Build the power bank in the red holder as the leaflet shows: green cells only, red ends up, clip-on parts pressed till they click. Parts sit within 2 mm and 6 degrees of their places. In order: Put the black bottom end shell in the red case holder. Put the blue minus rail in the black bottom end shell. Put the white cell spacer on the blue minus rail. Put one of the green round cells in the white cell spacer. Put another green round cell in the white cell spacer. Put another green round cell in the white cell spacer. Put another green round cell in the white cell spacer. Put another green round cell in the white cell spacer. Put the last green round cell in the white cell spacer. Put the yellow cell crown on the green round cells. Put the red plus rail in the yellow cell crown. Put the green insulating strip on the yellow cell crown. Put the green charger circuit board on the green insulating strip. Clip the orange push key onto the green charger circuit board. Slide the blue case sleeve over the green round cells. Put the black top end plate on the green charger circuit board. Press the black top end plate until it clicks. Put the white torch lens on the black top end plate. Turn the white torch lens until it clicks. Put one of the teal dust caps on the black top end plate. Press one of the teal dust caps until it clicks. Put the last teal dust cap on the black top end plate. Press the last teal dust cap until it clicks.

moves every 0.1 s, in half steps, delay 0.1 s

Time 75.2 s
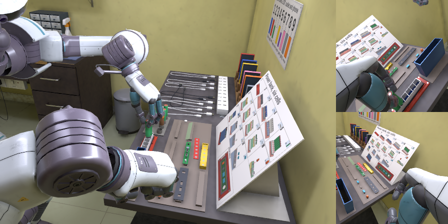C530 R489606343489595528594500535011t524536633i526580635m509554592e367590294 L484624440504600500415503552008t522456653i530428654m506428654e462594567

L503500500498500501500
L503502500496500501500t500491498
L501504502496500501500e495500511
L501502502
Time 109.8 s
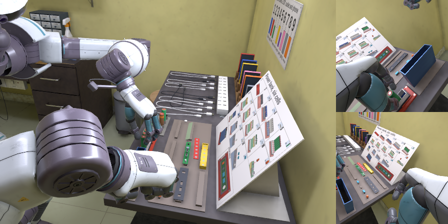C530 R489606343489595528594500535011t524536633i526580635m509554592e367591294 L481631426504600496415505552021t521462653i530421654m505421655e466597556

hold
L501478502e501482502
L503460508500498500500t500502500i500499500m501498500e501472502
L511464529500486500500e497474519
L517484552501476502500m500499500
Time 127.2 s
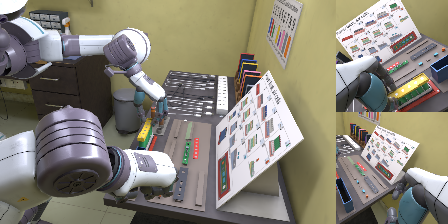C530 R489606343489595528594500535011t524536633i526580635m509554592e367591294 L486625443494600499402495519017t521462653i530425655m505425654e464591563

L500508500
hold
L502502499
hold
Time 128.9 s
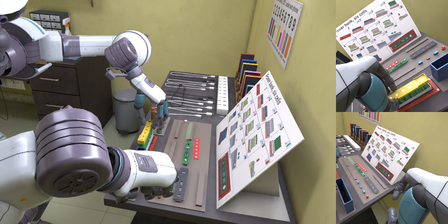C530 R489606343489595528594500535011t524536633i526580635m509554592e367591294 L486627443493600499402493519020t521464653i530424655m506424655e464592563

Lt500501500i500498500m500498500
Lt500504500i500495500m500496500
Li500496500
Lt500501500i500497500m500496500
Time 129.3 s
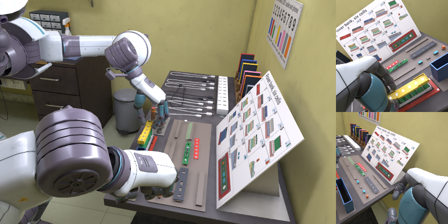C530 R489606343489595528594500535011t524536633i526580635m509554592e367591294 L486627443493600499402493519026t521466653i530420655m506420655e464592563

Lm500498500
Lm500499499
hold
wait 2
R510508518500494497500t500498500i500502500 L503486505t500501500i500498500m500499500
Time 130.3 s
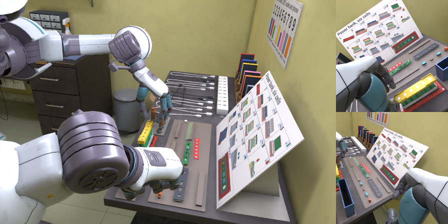C530 R493610351490596527589497545014t524534633i526582635m509554592e372593295 L489622449493600498403494523030t521467653i530416655m506417654e462591568

R546538590499468488500e567524529 L544482601490516502500e429500605
R544540588499468488500e566526532 L544484601491516501500e428502596
R543542590499468488500e570530537 L542486600492516503500e430500585
R544540588499468488500e570530541 L542486600492516503500e432500577
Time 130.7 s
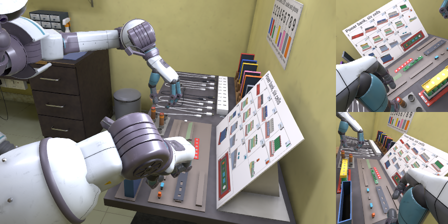C530 R503618370492597523575491565014t524534633i526583635m509554592e386598302 L498619470490599493407494535030t521467653i530416655m506417654e448591589

R544540588498468487500e570530544 L544484598490514502500e433498568
R544542588498468487500e570530549 L544484598490514502500e438498558
R544542588499468488500e571530553 L542484600491516504500e441498548
R544540588499468488500e570528559 L542484600492516503500e451498541
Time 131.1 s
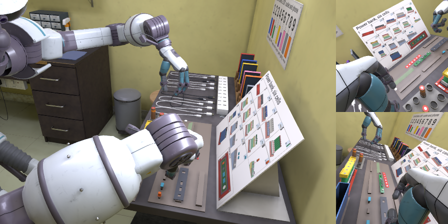C530 R512627389495598521557485581014t524534633i526583635m509554592e401605311 L507615491487598488411494546030t521467653i530416655m506417654e434590603

R544540588498468487500e571526563 L544484598492514503500e458498534
R544540588498468487500e568524567 L544484598491514501500e465498527
R543540587499468488500e566520571 L542484600491516501500e470498521
R541538584499470488500 L541486598492516503500e480500514
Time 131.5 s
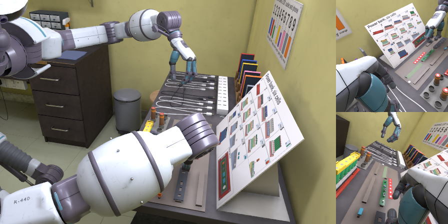C530 R522636407499598519534482592014t524534633i526583635m509554592e416610325 L516612512484597483417496556030t521467653i530416655m506417654e425590611

R538534576499474488500 L543484597492516503500e490500507
R529526560499480491500 L541486591492514503500e498500501
R520518540498486494500 L537488584492512503500e503500498
R510508518 L527490564494510502500
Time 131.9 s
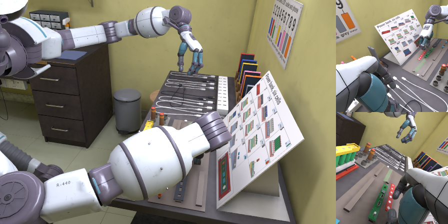C530 R529642422502598519516481597014t524534633i526583635m509554592e428613339 L524609532480596479424498565030t521467653i530416655m506417654e422590613

L518492543498508501500
R499498498 L509496520
hold
hold
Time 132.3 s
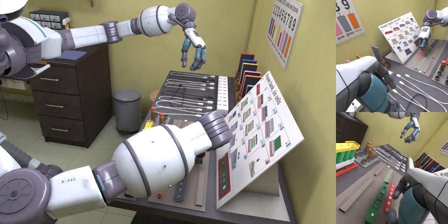C530 R530643423503598519514481597014t524534633i526583635m509554592e429613341 L527607540478595478427499569030t521467653i530416655m506417654e423590612

hold
R500514503
R499526506502498499500
R500524514502500499500
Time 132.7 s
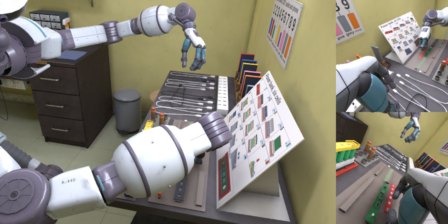C530 R530644424503598519514481597014t524534633i526583635m509554592e429614341 L527607540478595478427499568030t521467653i530416655m506417654e423590612

R503510522
R503504529500502500500
R504506534500504500500
R504506534
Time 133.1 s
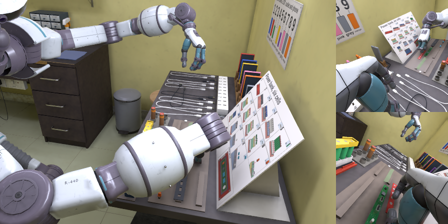C530 R530646428504598519515480597014t524534633i526583635m509554592e430616343 L527607540478595479427499568030t521467653i530416655m506417654e423590612

R505504528500504500500
R504504517t501498501
R501502504
R498496497
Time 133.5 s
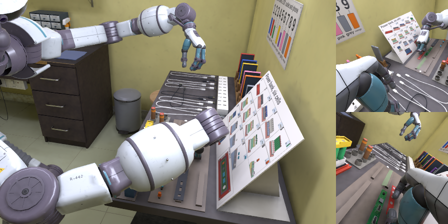C530 R531646433504598519517481597014t524534633i526583635m509554592e431616346 L527607540478595479427499568030t521467653i530416655m506417654e423590612

R498488494
R501480494t500499501
R500480497t499500500
R500488500
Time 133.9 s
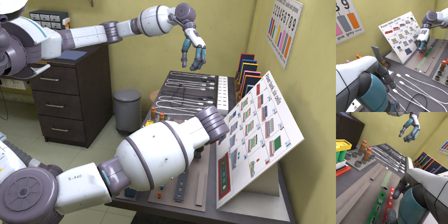C530 R531644432504598519517480597015t525533634i526583635m509554592e431616345 L527607540478595479427499568030t521467653i530416655m506417654e423590612

R500496500
hold
hold
R501492504500508500500t500504500i500496500e499490491
R501486509500518503500t500502499i500498499e494486485
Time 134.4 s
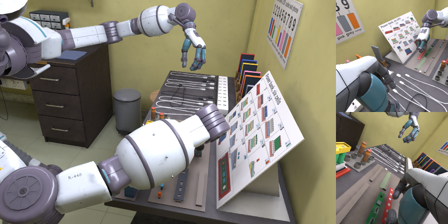C530 R531643432504598519517480597015t524533634i526583635m509554592e431615345 L527607540478595479427499568030t521467653i530416655m506417654e423590612

R501488509501536504500t501504498i501496498m500500498e483488473
R499496508501554509500t500501500i500498500m500500501
R499502508501564509500t500499500i500499500m500500501
R500504510501566509500t500503499i500496499m500500498
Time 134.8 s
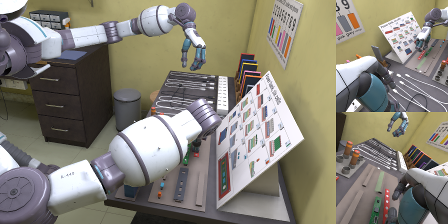C530 R531641434504598518541482589009t524537632i526578634m509554592e429612340 L527607540478595478427499568030t521467653i530416655m506417654e423590612

R502506513501566509500t500501500i500500501m500501500
R501506516501566509500t500501500i500499500
R500506514500568507500t500500501i500502501m500500502e503482498
R502506513500568507500e510486508
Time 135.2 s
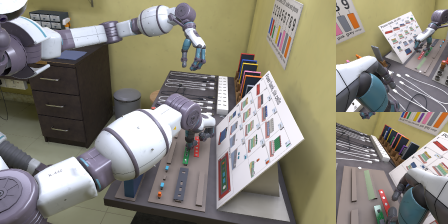C530 R531642436504599516579487560008t524538632i526577635m509555592e426609335 L527607540478595478427499568030t521467653i530416655m506417654e423590612

R502506513501568509500e520494522
R503506515500568510500e528496534
R503506515499564508500
R503504515497560507500
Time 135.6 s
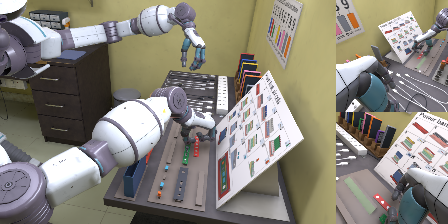C530 R532643439504599515599493515008t524538633i527578635m509554593e429607339 L527607540478595479427499568030t521467653i530416655m506417654e423590612

R502504510497548507500
R502502506496534505500
R501502502
R500502503498506501500
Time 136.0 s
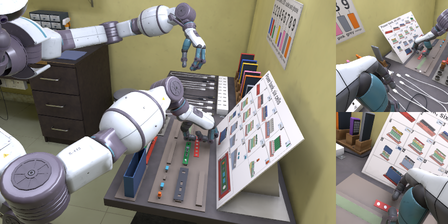C530 R532644441504599513598498480008t524538633i527578635m509554593e435608347 L527607540478595479427499568030t521467653i530416655m506417654e423590612

hold
hold
R500510500
R500518500e499502498
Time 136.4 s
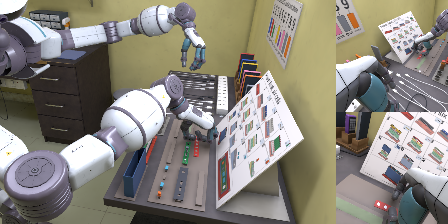C530 R532644441504599512597499477008t524538633i527578635m509554593e435608348 L527607540478595479427499568030t521467653i530416655m506417654e423590612

R499522498
R499516498500502500500
hold
R500512500t499501501i500498500
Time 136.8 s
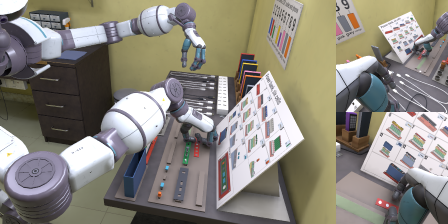C530 R532647441504599512597499477007t525539632i527578635m509554593e435608348 L527607540478595479427499568030t521467653i530416655m506417654e423590612

Rt499503501i500495500
Rt499503501
Ri500495500
Rt499502501i500495500
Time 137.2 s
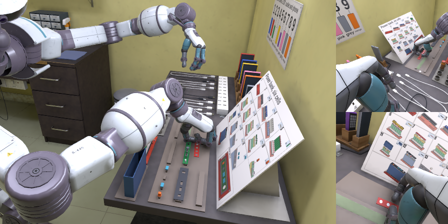C530 R532647441504599512597499477003t525541632i527574635m509554593e435609348 L527607540478595478427499568030t521467653i530416655m506417654e423590612

Ri501495500
Rt499502502i500499500
Rt499503501i500500499
hold
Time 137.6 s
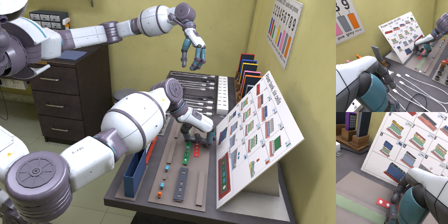C530 R532647441504599512597499477000t525543632i527571636m509554593e435609348 L527607540478595479427499568030t521467653i530416655m506417654e423590612

Rt499503501
hold
Rt499502501
Rt499502501
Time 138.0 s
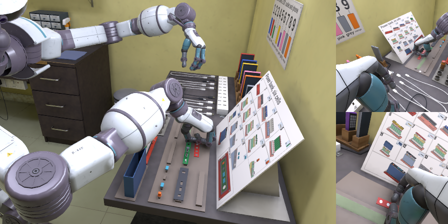C530 R532647441504599512597499477000t525547632i527572635m509554593e435609348 L527607540478595479427499568030t521467653i530416655m506417654e423590612

Rt499502501
Rt499502501
Rt499502501
Rt499502501
Rt499498501
Rt500502499i501495498m500500498
Rt501507496i502490495m500499496
Rt501511494i502487493
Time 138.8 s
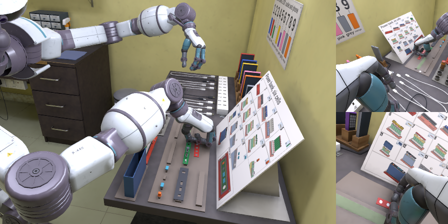C530 R532647441504599512597499477000t525550632i527570635m509554592e435609348 L527607540478595479427499568030t521467653i530416655m506417654e423590612

Rm500500496
Rt501511495m500500496
Rm500500496
Ri502490495m500500496
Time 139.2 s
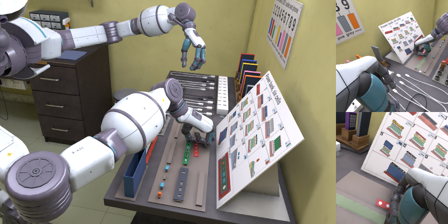C530 R532648441504599512597499477000t525551631i528567634m509554586e435609348 L527607540478595478427499568030t521467653i530416655m506417654e423590612

Rm500500496
R503502498m500500496
R503498498
R503498498t500504497i501497497m500500501
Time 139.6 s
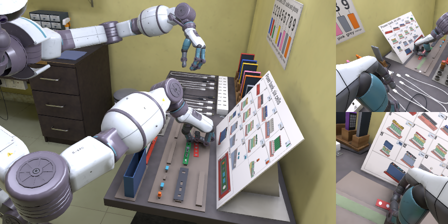C530 R532647441504599512597499476000t525552631i528566634m509554581e435609348 L527607540478595479427499568030t521467653i530416655m506417654e423590612

R500498497t500492500i500507500m500500508
Rt499484503i498513502
Ri498512502m500501508
Rt499491502m500501505
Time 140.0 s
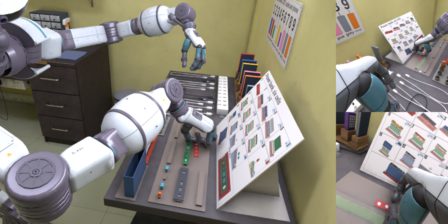C530 R532647441504599512597499477002t525542632i527576635m509554588e435608348 L527607540478595479427499568030t521467653i530416655m506417654e423590612

R500500500
R498490501
R498482501i500499500
R500484500t500500501
